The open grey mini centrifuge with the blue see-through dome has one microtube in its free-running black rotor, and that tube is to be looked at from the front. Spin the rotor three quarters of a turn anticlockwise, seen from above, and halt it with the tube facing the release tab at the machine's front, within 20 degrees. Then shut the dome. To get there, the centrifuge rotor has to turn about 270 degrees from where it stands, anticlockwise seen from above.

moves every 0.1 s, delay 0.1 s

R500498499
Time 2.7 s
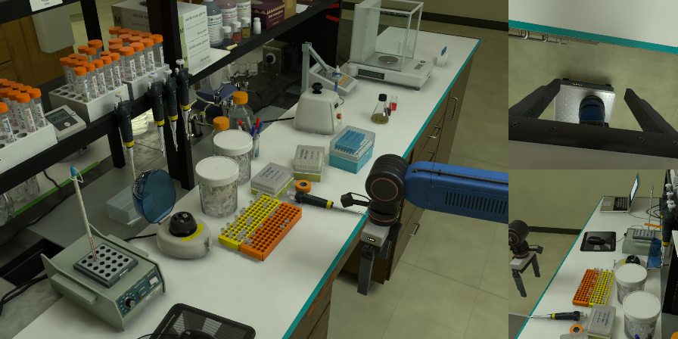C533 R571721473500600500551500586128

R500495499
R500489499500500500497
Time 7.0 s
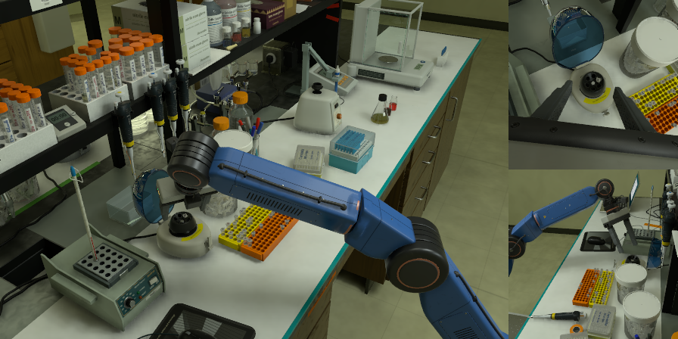C533 R455686493481583552594500534075

R497515512502518501496
R499514512502515500500
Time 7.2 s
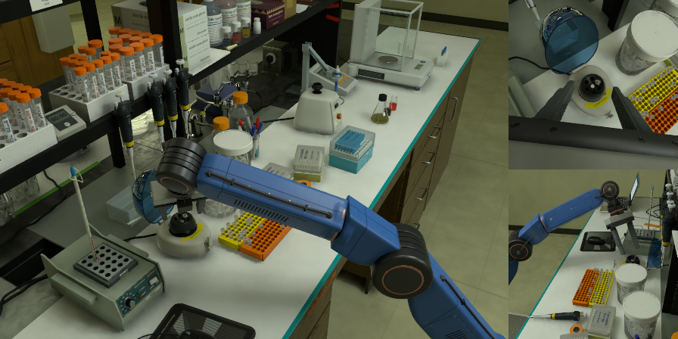C533 R454690495488583555598500522071

R500513510501511500500
R501511508
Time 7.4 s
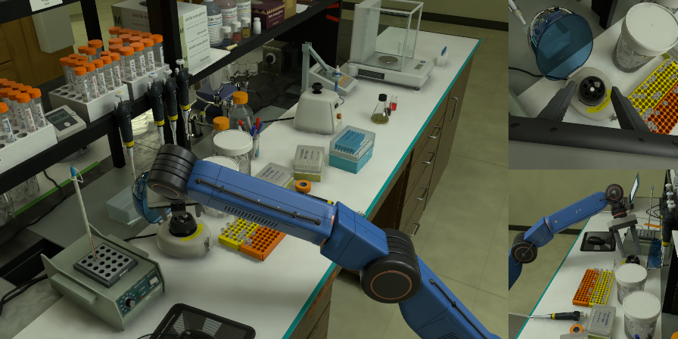C533 R453692497492582557599500514071

R502506506
R501503503
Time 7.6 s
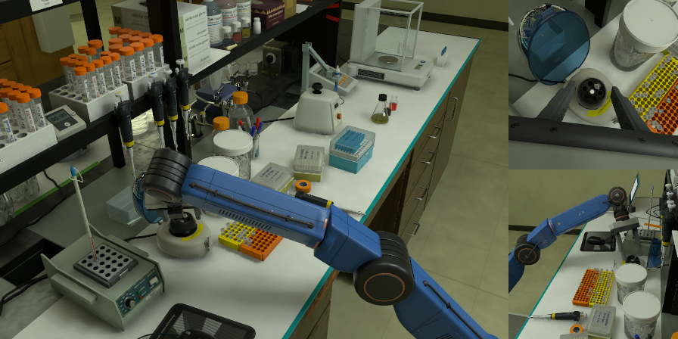C533 R453695499495582557600500509071

hold
hold
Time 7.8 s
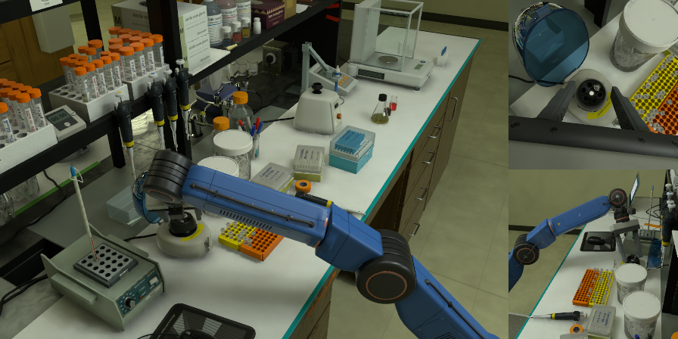C533 R453696500495582557600500509071

R501497500500500500485
hold
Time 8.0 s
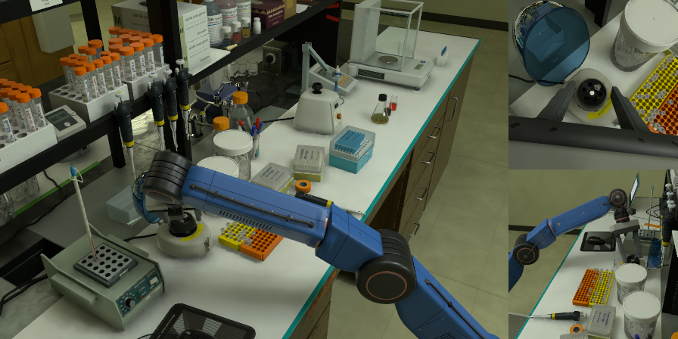C533 R453696499495582557600500509071

hold
hold
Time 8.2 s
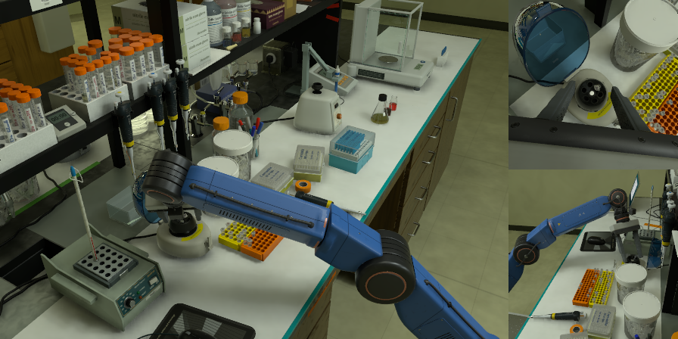C533 R453696500495582557600500509071

hold
hold
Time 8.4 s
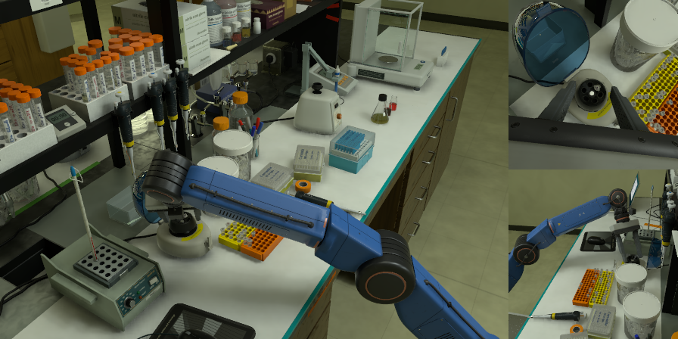C533 R453696499495582557600500509060

R502500500500500500494
hold
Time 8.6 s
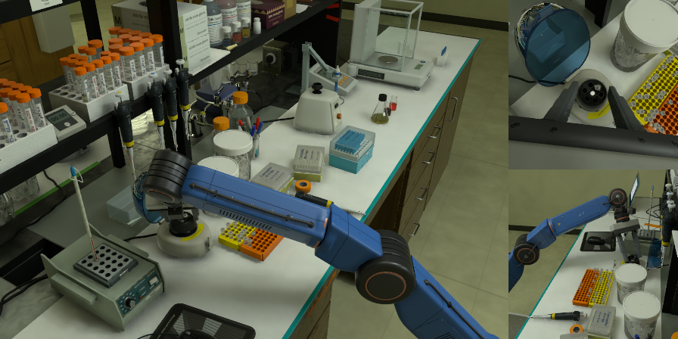C533 R453696499495582557600500509059

hold
hold
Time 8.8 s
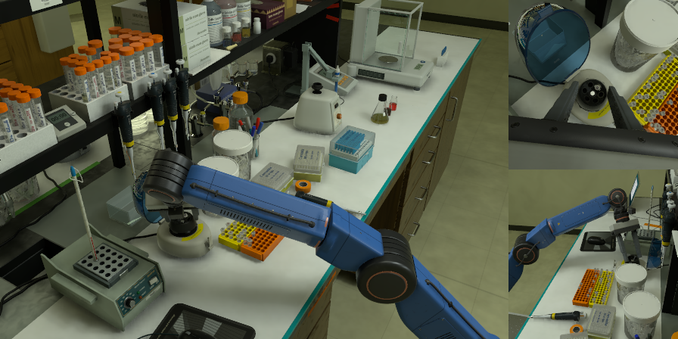C533 R453696499494582557600501509058

hold
R502500500500498499500
R501500501500492499500
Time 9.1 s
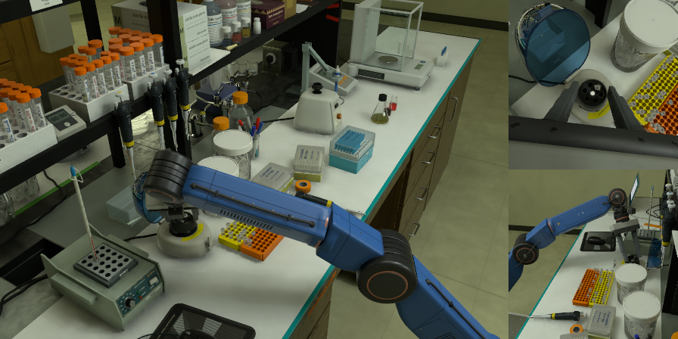C533 R453696499494582557600501509058

R501500500499486499500
R501501501499479500500
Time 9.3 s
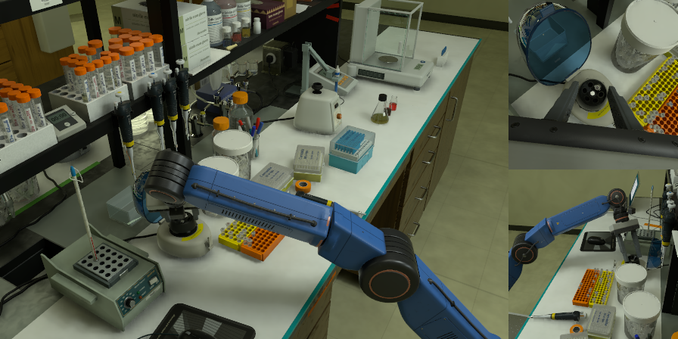C533 R453695499490582557599500516058

R500501500500473500500
R500501500500468499507
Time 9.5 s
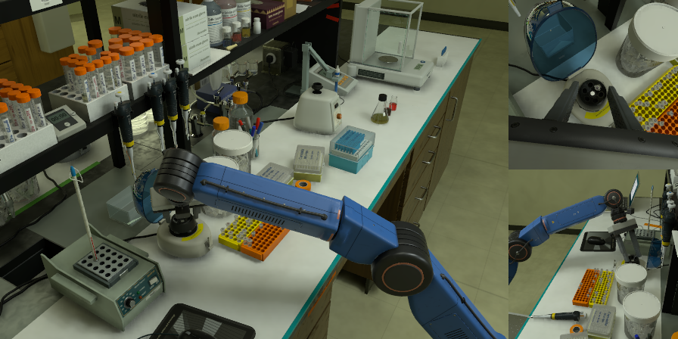C533 R452695499481582554595501532057

R500502499500467498500
R500502499500467499500
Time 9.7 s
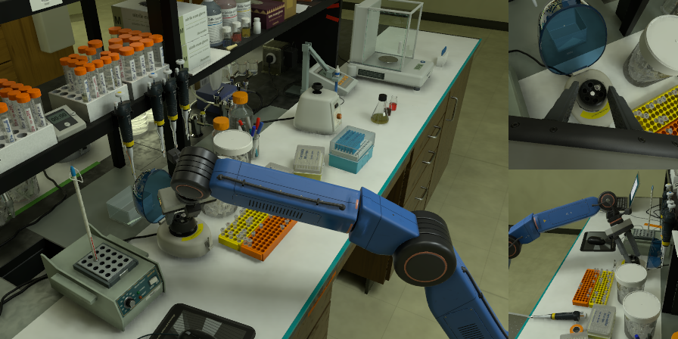C533 R452695499469582549585501553057

R500502499500467499500
R500502499500467499500
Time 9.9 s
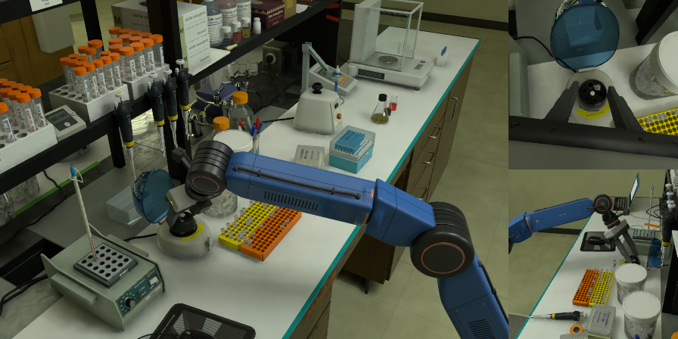C533 R452695499461581543575501566057

R500502498501467498500
R500502498501467499500
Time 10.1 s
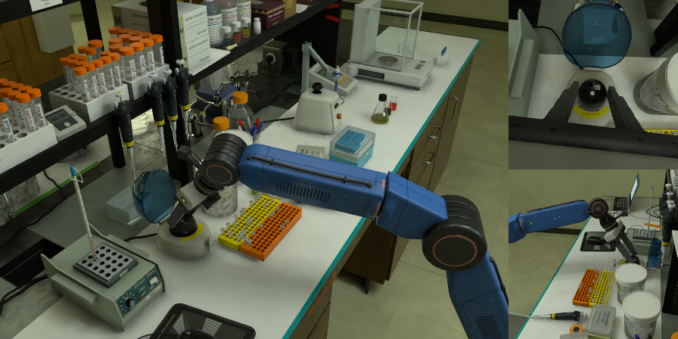C533 R452695499450582529552501585057

R500502498501467499500
R500502498501467499500
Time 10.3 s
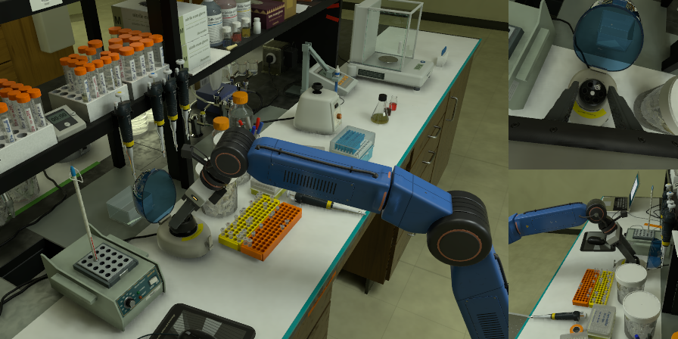C533 R452695498445582517531501595058

R500502497501467499500
R500502497501466499500
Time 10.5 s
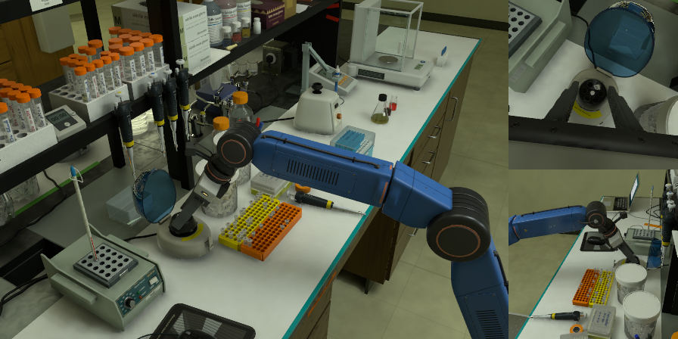C533 R451695498443582504508501600058

R500502497501466500500
R500502497500466500500
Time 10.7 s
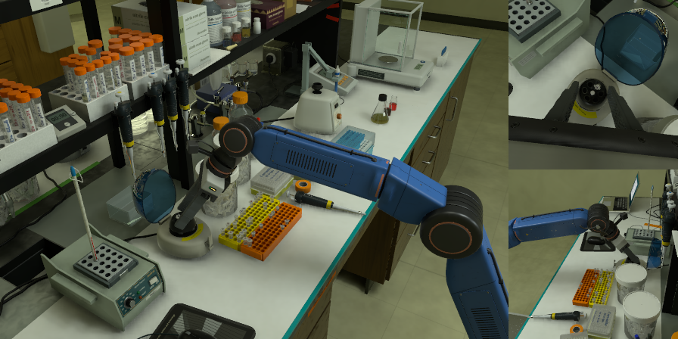C533 R452695498443582494491500600057

R500501497500467500500
R500501496500467499500
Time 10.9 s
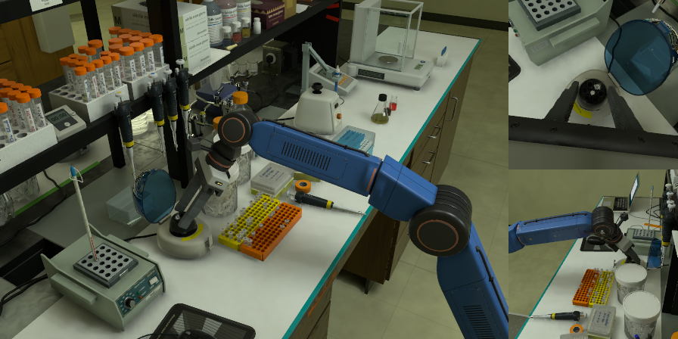C533 R452695497445582481468500595057

R500501496500469500500
R500502497500474500500
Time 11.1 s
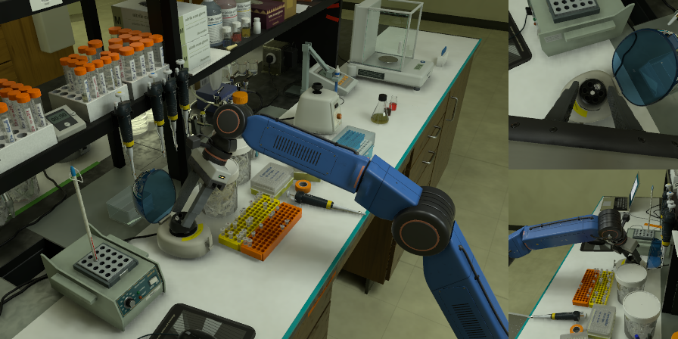C533 R452695497453582467442500582057

R501501497500480500500
R500502497500488500500
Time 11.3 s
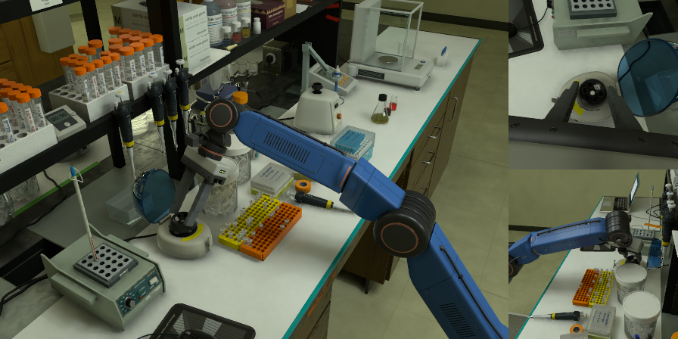C533 R452695497459582460430500571057

R500502498500494500519
hold
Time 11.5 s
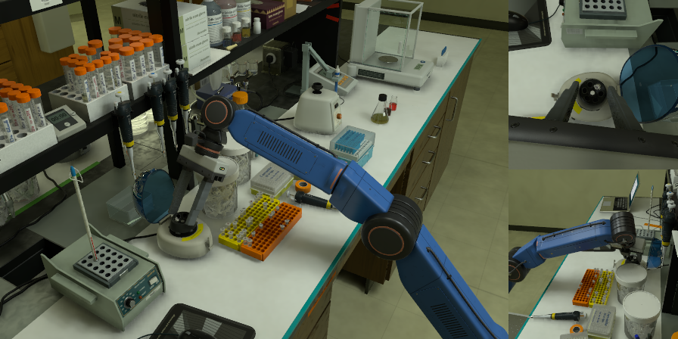C533 R452695497462582457425500566057

hold
hold
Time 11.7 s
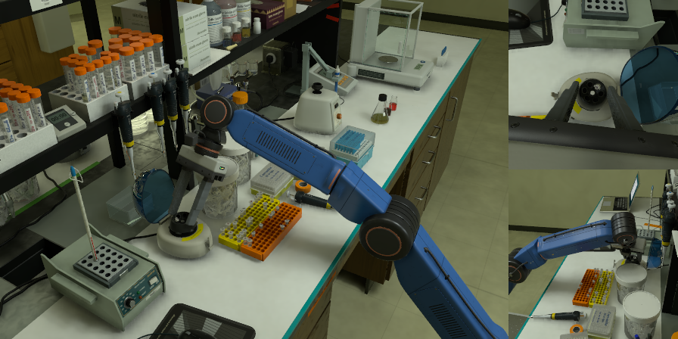C533 R452695497462582456424500565057

R500501498
hold
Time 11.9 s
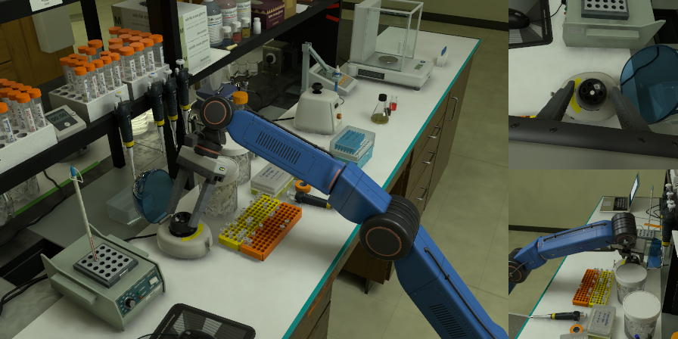C533 R452696497463582456424500565076

hold
R501498499500501500500
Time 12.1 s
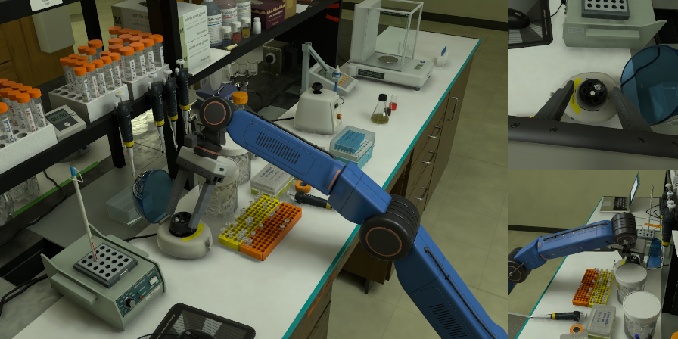C533 R452696496463582456424500565076

R500498499500505500500
R500497500501514500500
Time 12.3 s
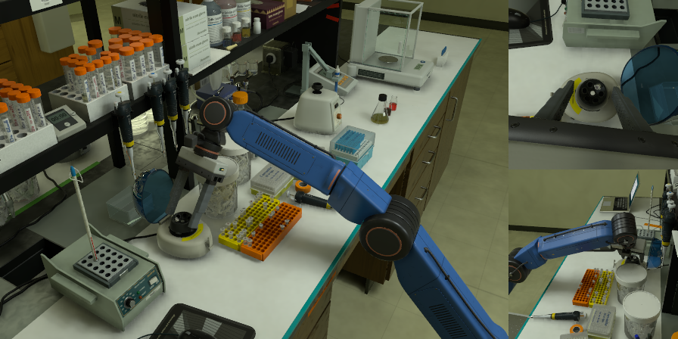C533 R452696496462582457425500566076

R500496500501524500500
R500496501501534500500
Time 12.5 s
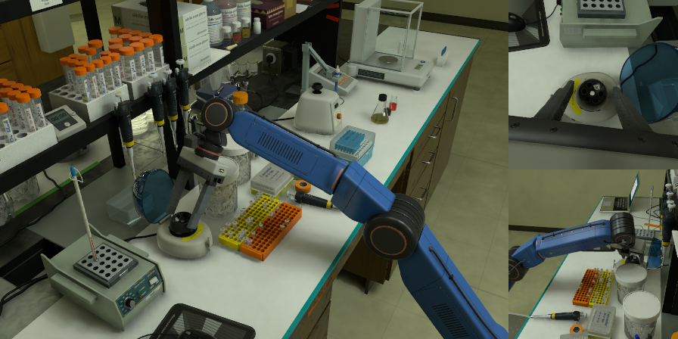C533 R452696496460582459430501571076

R500497502501541500500
R500496502501545500500
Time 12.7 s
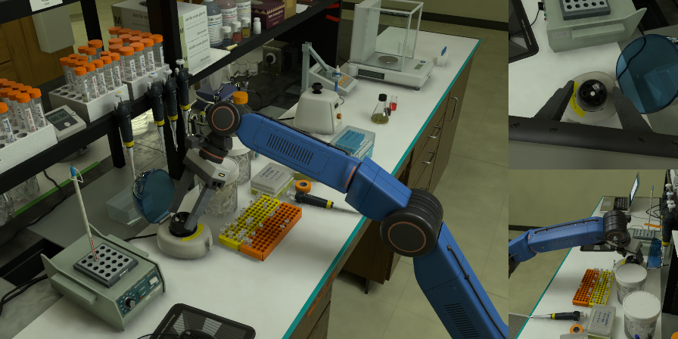C533 R451696497450582473453501588076

R501496502501545500500
R501497503502544500500
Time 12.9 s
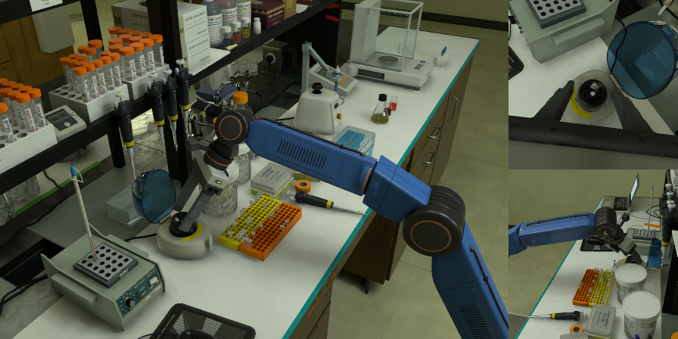C533 R451696497445582485475501597076

R501497503502544500500
R501497502502543500500
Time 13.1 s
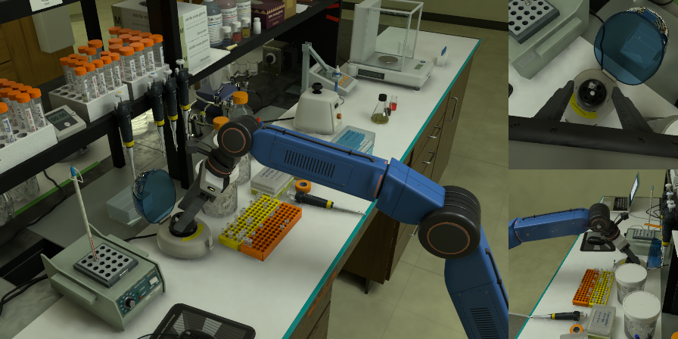C533 R451695498443582502505501600076

R502498502501543500500
R502499502501544500500
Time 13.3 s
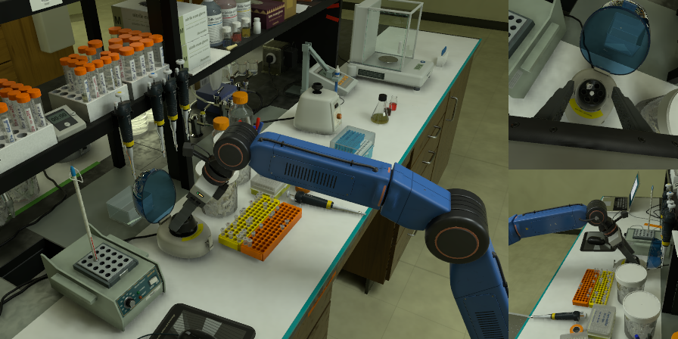C533 R452695499448582523541500591076

R502499502501545500500
R502499502502545500500
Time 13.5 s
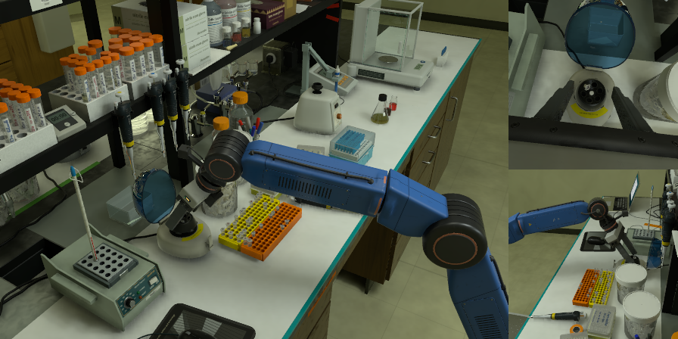C533 R452695499455582534561500579076

R503499502501545500494
R503500501501540500500
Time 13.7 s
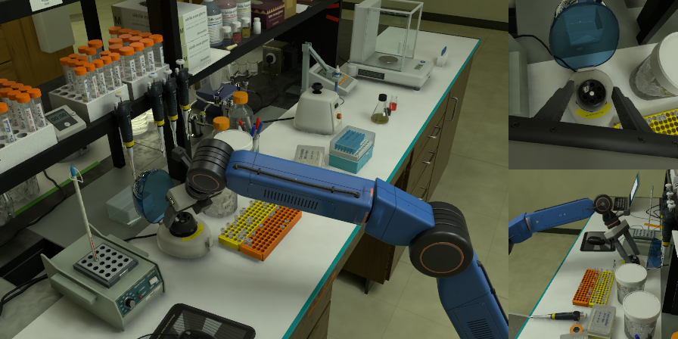C533 R452695499471582549586500550076

R503500501501534499500
R503499501501523499500
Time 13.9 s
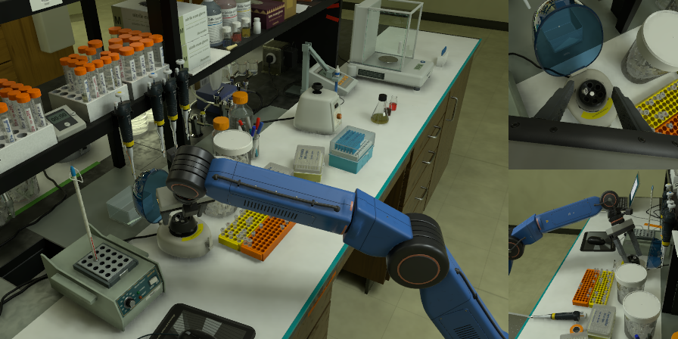C533 R453696499482582554595501531076

R502500500501513499500
R503497500501506500486
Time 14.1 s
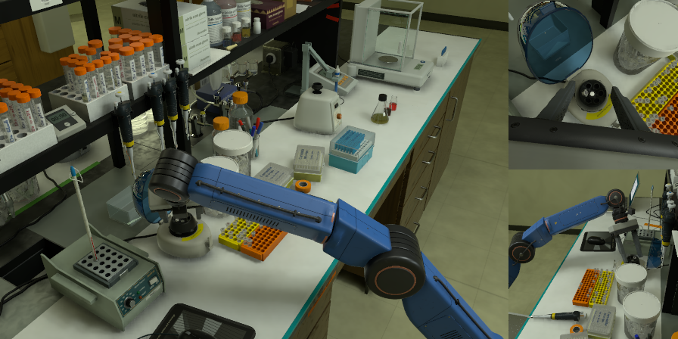C533 R453696500493582557599500512070

R501498500500502500500
R501499500500500500494
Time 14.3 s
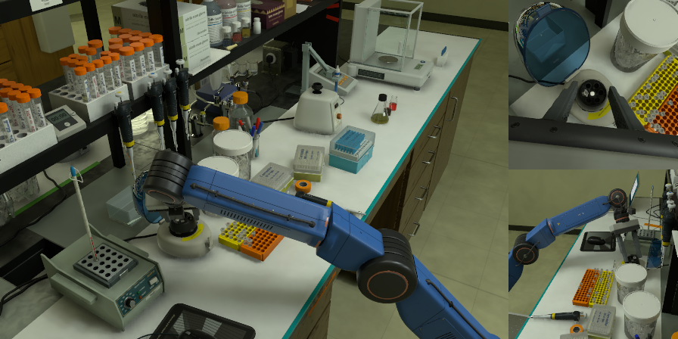C533 R453696499495582558600500509059

R501500500
hold
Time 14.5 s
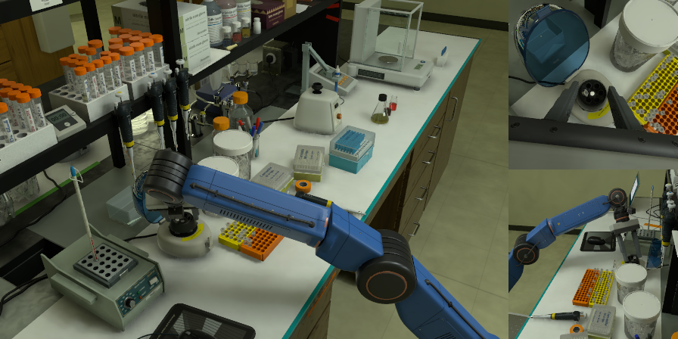C533 R453695499494582557600501509058

hold
R501501500499499499500
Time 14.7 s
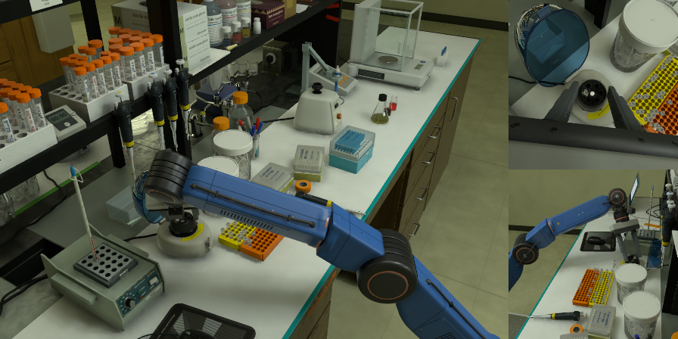C533 R453695499494581558600501509058

R501501500499497499500
R501502500499492499500
